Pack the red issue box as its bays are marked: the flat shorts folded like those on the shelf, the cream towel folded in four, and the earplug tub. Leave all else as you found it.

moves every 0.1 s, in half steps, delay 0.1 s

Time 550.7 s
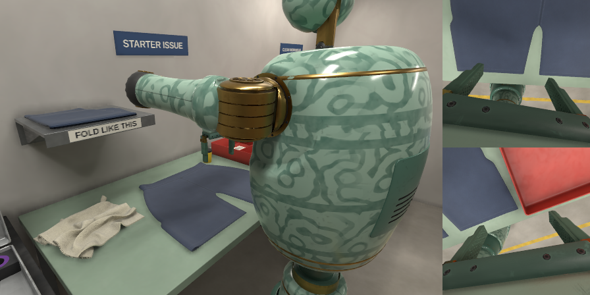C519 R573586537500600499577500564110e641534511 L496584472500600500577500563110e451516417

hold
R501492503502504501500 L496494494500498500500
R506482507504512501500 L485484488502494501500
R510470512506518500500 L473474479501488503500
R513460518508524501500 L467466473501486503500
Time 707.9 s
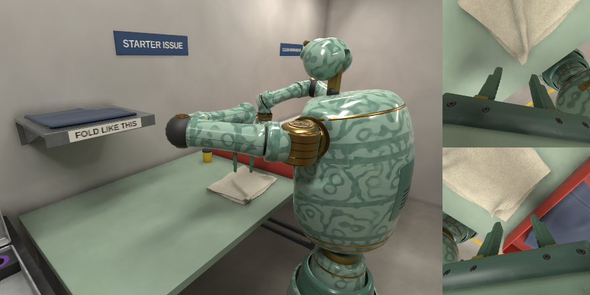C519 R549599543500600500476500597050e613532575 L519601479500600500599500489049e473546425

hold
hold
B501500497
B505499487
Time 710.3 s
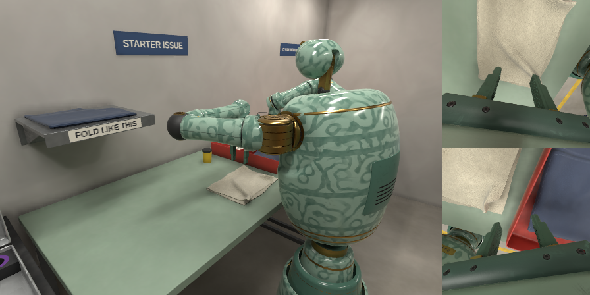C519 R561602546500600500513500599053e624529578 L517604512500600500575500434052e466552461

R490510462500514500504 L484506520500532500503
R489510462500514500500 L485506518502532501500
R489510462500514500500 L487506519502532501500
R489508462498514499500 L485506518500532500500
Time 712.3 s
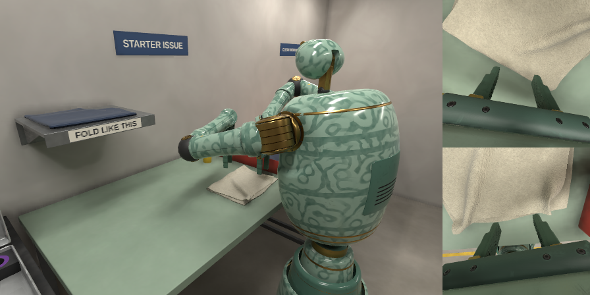C519 R544617511500600500557500582057e585530561 L505617531500600500466500406058e473575468

R483518472500512500500 L503526514500532500500
R487522478500508500500 L502526511502530501500
R491526484 L502526511502530501500
R497524490 L503520510500524500500
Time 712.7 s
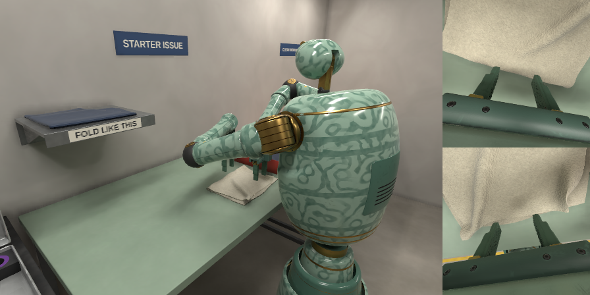C519 R541622507500600500562500578057e581532557 L506622533500600500447500415058e476580469

R500520496 L502514507500518500500
hold
R500502500 L502502501
hold
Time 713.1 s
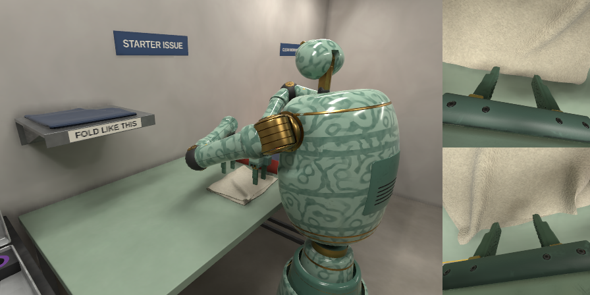C519 R541625506500600500562500579057e579535556 L506625534500600500438500421058e478583470

hold
R500506500 L500504500
R500512500 L500512500
R500518500 L501518498
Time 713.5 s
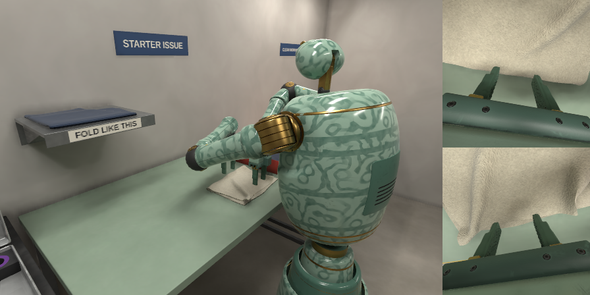C519 R540626506500600500562500579057e579536557 L506627535500600500438500421058e479584470

R503522499 L501522498
R503524499 L500524500
R500524500 L500524500
R500524500 L500522500
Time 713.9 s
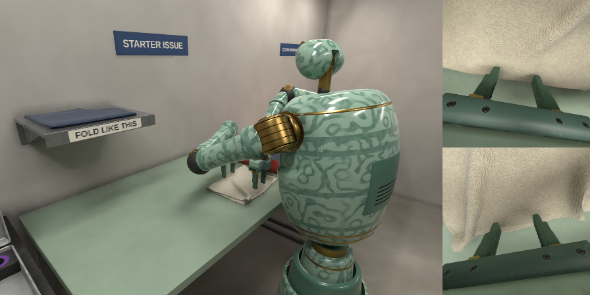C519 R541632506500600500562500579057e578540556 L506632535500600500439500421058e480587469

R500522500 L501522498
R500518500 L503518499
R500512500 L502512501
R502508501 L500510500500500500500e508514496
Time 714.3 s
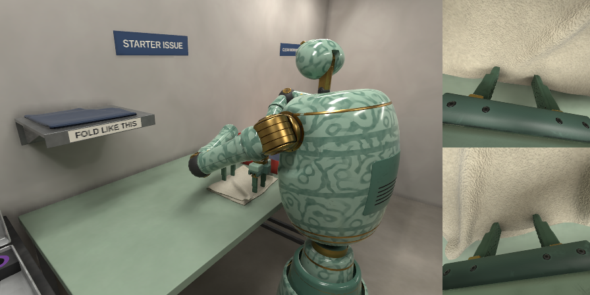C519 R541635506500600500562500579057e577543556 L506635535500600500438500421058e481589468

hold
L498508499500500500500
hold
hold
R500506500498500499493 L498508499500500500492
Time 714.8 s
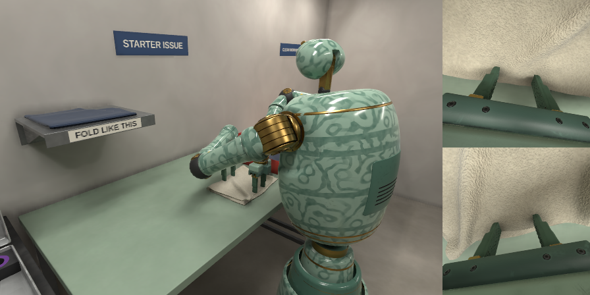C519 R541635506500600500562500579057e577543556 L506635534500600500438500421058e482591468

hold
R502508501
hold
R502508501500500500494 L500508500500500500495
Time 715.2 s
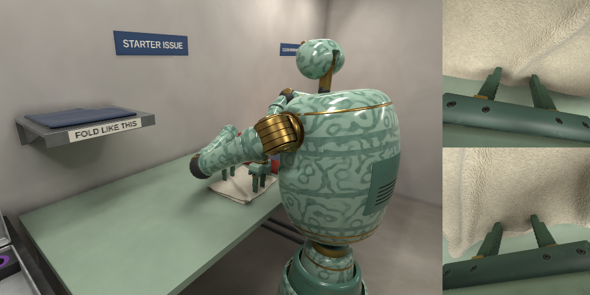C519 R540635506500600500562500579051e577543556 L506635534500600501438501422050e482591468

hold
R501508498501500498493 L500508500500500500493
hold
R502506501498500499495 L498508499500500500494
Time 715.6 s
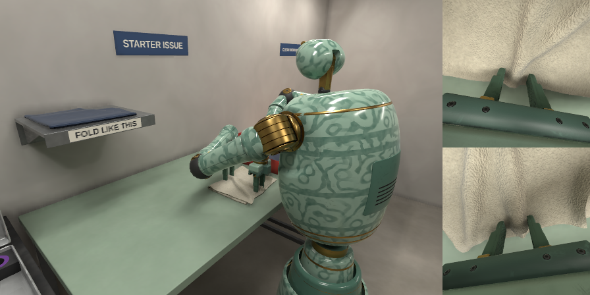C519 R540635506500600501562500579038e577543556 L506635535500600501438501422039e482591468

hold
R502508501500500500493 L500508500500498500494
hold
R500508500501500498494 L500508500500500500494
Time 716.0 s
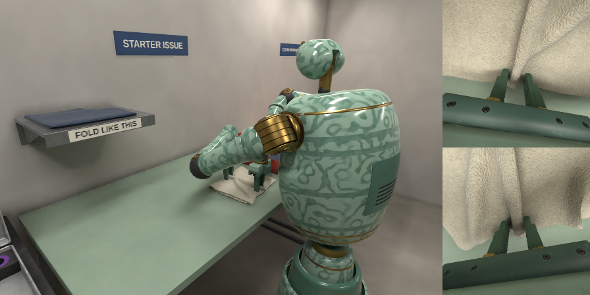C519 R540635506499600500561500579027e577543556 L506635535500600501438501421027e482591468

hold
R502506501498502499493 L498508499498500499493
hold
R501508498500500500493 L500508500500500500493
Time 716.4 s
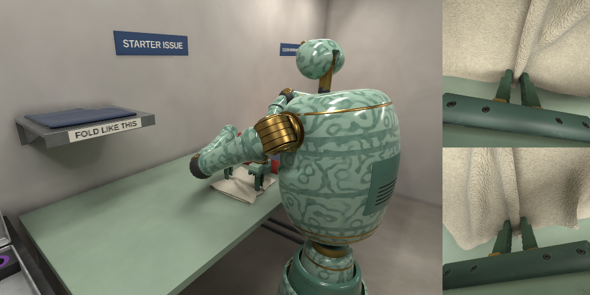C519 R541635506500600500562500578016e577543556 L506635535500600500438500421016e482591468

hold
R501506498500500500493 L501508498500500500495
R503508499498500499500
R503508499498500499494 L500508500500500500495
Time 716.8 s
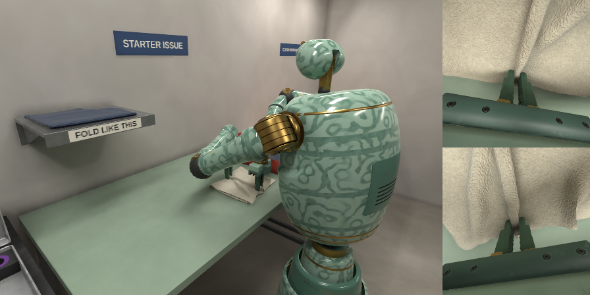C519 R541635506499600500562500579011e577543556 L506635535500600500438500422009e482591468

R501506498499500497494 L500508500500500500495
R501508498501500498495
Re501512503
hold
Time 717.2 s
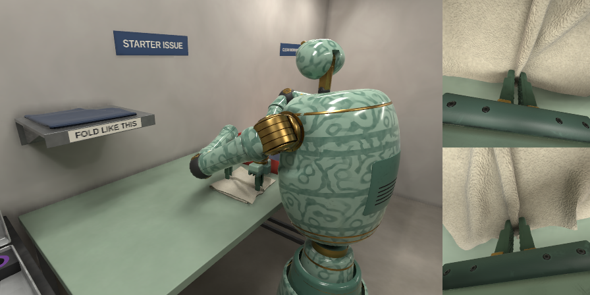C519 R540635506500600501562500579011e577543556 L506635535500600500438500422008e482590468

R501508498498500499500
hold
hold
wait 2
R503490499 L499490497
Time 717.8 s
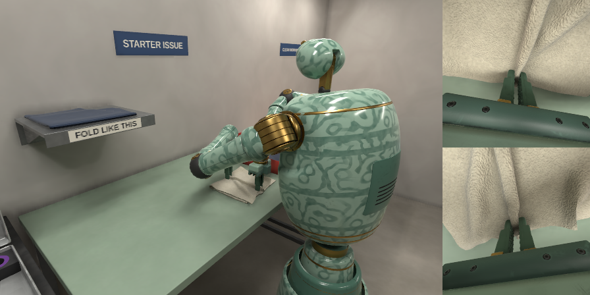C519 R540635506500600500562500579011e577544557 L506635535500600500438500422008e482590468

R503472499 L499472497
R501460498 L500460500
R501456498 L501456498
R500456500 L501456498
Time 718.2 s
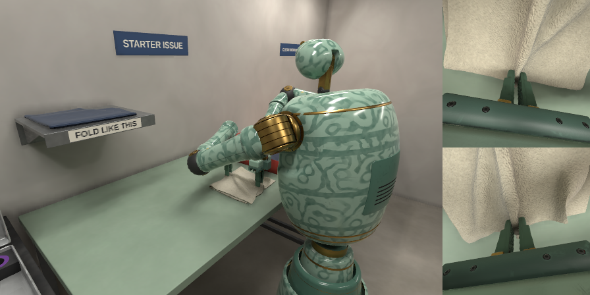C519 R541628506500600500562500579010e579538557 L506628534500600501438500422008e479585469

R500456500 L500456500
R503456499 L500456500
R503458499 L500456500
R501456498 L500456500
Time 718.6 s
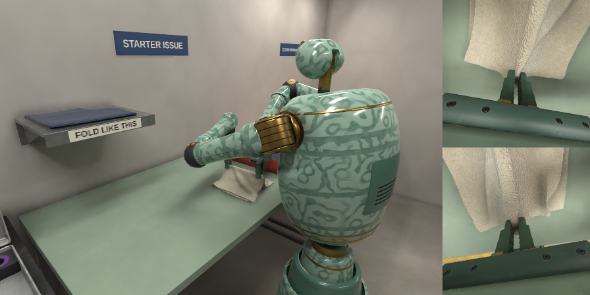C519 R541620506500600500562500579010e580533557 L506620534500600501438501422008e477580470

R500456500 L500456500
R500456500 L500456500
R503458499 L501458498
R503458499 L501458498
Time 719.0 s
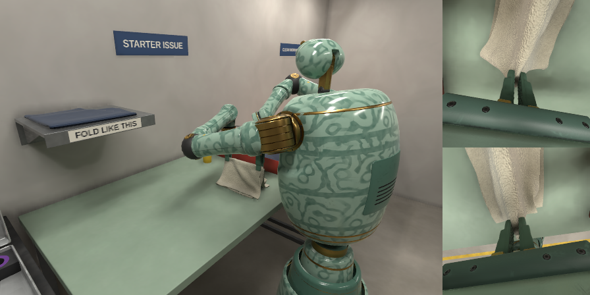C519 R540610506500600500562500579010e583526557 L506610535500600501438501422008e475573472

R500458500 L501456498500498500500e495470509
R503460503500496500500 L497458497497494501500
R506462507500492500500 L494462493498490499500
R507464509500486500500 L493464491500486500500
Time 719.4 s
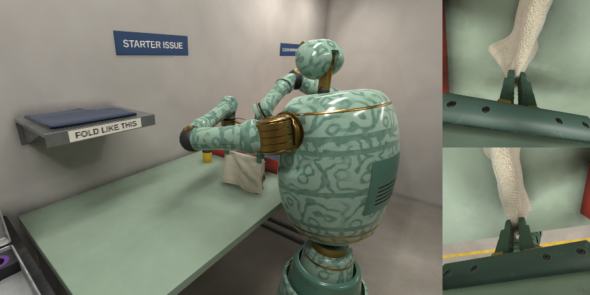C519 R541602507500600500560500580010e586521557 L505602534500600500440500420008e473566473

R508466512500482500500 L492466486500484500500
R510468512501480498500 L492468486500480500500
R511470517501480498500 L492470488500478500500
R509472521502478501500 L493472489500476500500
